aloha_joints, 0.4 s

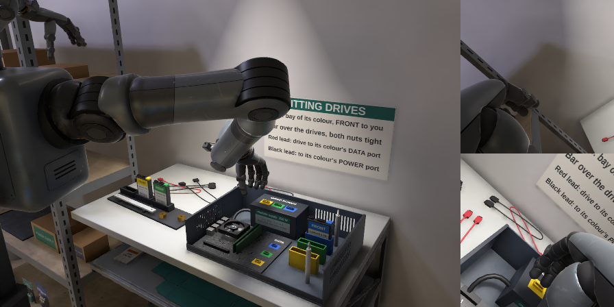R joints 39 99 -75 124 27 -40 88, 512 -375 154, 1 -2 -100, 98 -22 1, 38, tips 17 19 123, 26 74 124, 6 74 125, -15 74 121. L joints 55 70 -6 136 72 -101 50, 485 187 565, 26 0 -97, -95 20 -26, 96, tips 17 13 122, 29 -106 123, 6 -107 125, -18 -107 121. Torso joints 718. Base. Camera -485 -655 636, 89 30 -34, 31 -95 -3
[0.957, 1.217, -0.106, 2.375, 1.253, -1.755, 0.880, 1.00, 0.017, 0.013, 0.122, 0.029, -0.106, 0.123, 0.006, -0.107, 0.125, -0.018, -0.107, 0.121, 0.679, 1.720, -1.312, 2.164, 0.472, -0.706, 1.535, 0.40, 0.017, 0.019, 0.123, 0.026, 0.074, 0.124, 0.006, 0.074, 0.125, -0.015, 0.074, 0.121, 0.718, 0.000, 0.000, 0.000]

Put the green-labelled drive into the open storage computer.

[0.957, 1.217, -0.106, 2.375, 1.254, -1.755, 0.880, 1.00, 0.017, 0.013, 0.122, 0.029, -0.106, 0.123, 0.006, -0.107, 0.125, -0.018, -0.107, 0.121, 0.762, 1.459, -1.288, 2.189, 0.474, -1.016, 1.580, 0.40, 0.017, 0.019, 0.123, 0.026, 0.075, 0.124, 0.006, 0.074, 0.124, -0.015, 0.074, 0.121, 0.718, 0.000, 0.000, 0.000]
